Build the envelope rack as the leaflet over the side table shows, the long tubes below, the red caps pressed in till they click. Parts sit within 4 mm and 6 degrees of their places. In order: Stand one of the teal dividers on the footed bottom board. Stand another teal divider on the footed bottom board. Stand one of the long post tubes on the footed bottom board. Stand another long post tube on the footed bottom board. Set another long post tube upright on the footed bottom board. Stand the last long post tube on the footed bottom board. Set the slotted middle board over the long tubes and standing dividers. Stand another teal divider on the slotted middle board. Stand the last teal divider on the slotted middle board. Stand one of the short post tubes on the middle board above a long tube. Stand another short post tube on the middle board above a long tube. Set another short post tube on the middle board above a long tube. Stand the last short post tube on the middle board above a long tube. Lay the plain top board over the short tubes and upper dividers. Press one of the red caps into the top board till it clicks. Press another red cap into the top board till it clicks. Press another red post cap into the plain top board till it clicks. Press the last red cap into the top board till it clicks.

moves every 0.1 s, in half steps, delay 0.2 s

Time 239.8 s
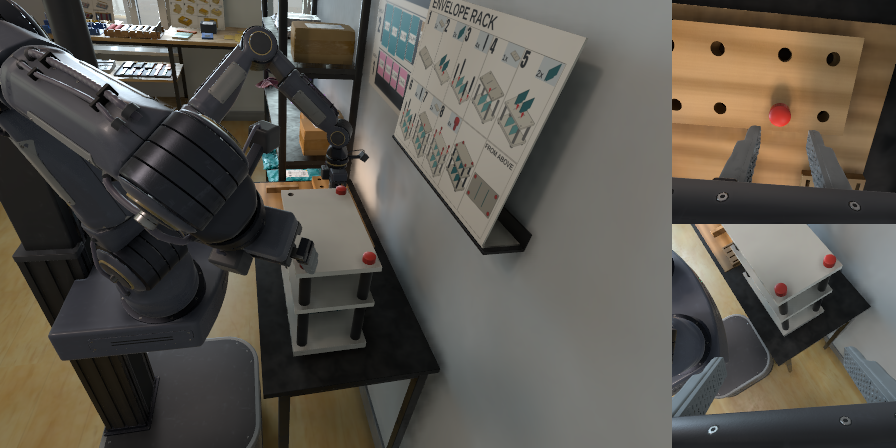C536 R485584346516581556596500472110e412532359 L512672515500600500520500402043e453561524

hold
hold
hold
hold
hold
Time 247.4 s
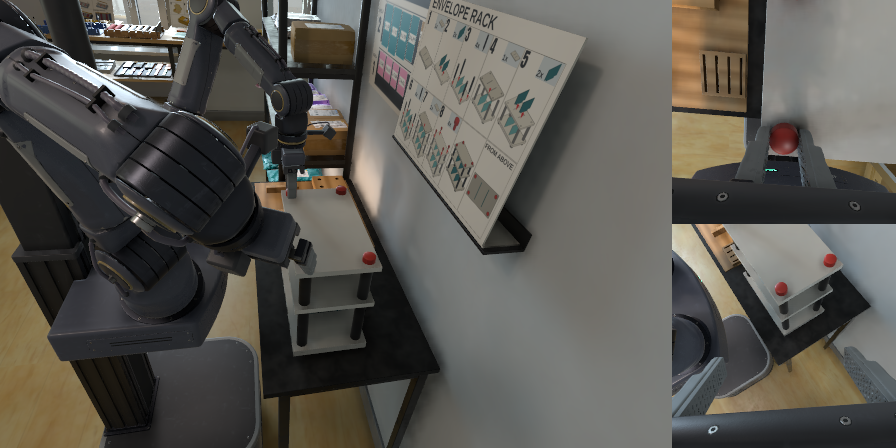C536 R484584346516581556596500472110e412532359 L483625450501600500521500402026e432537502

L498492501
L496490501
hold
hold
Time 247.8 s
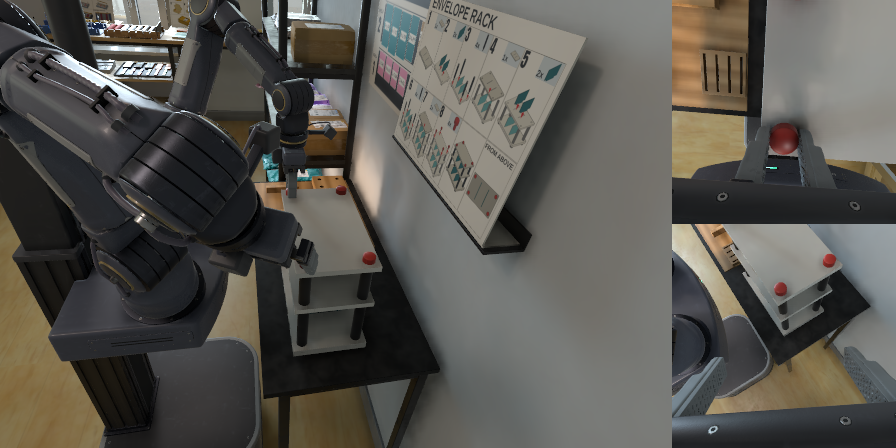C536 R485584346516581556596500472110e412532359 L483625450500600500521500402026e432537502

hold
L498502501500500500540
L498506501500500500540
L498504501500500500540
L498500501500500500540
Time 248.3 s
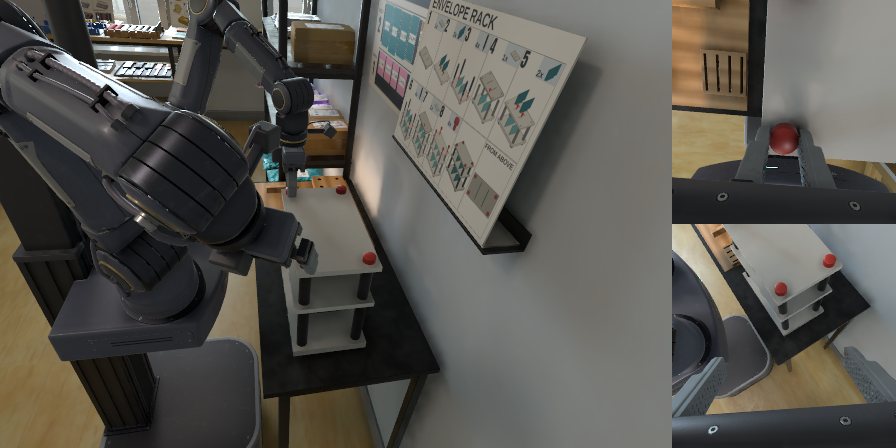C536 R485584346516581556596500472110e412532359 L483625450500600500521500402026e432537502

L498500501500500500540
L498500501500500500540
L498500501500500500540
L498496501500500500540
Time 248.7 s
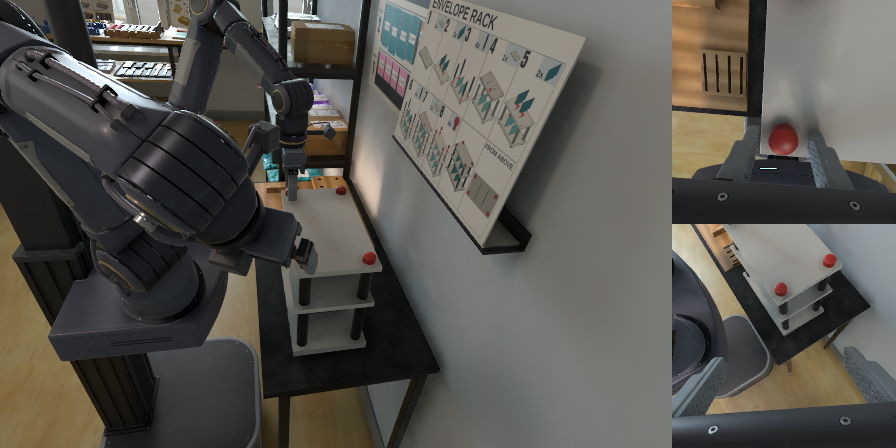C536 R485584346516581556596500472110e412532359 L483625450500600500521500402053e432537502

L498480501500500500540
L497460499500500500529
L494436494
L488420483
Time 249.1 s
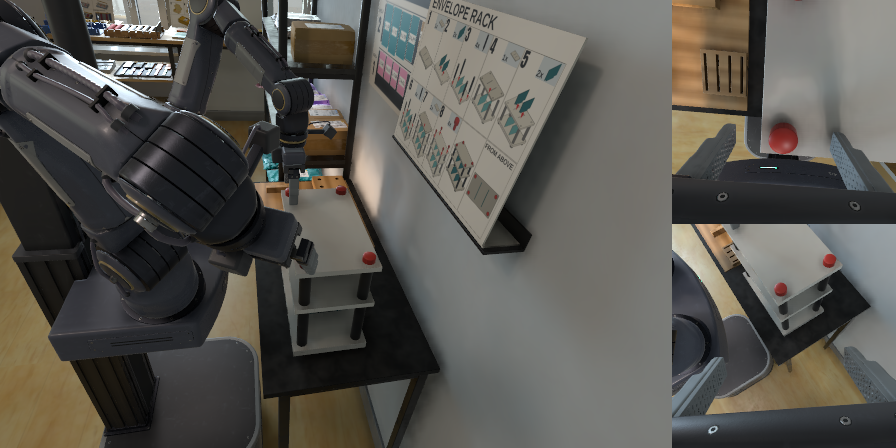C536 R485584346516581556596500472110e412532359 L483624450500600500521500402096e432537502

L479416461
L471426442
L470438438
L472448446
